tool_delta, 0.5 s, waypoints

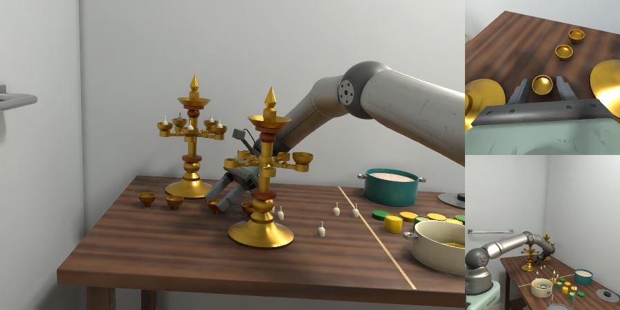R -20 344 994, -68 64 -36, -47 0 88, 58. Base. Camera 376, 1 23 97, 100 -5 0

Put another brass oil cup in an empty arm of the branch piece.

R500500500500500500472 B500500500
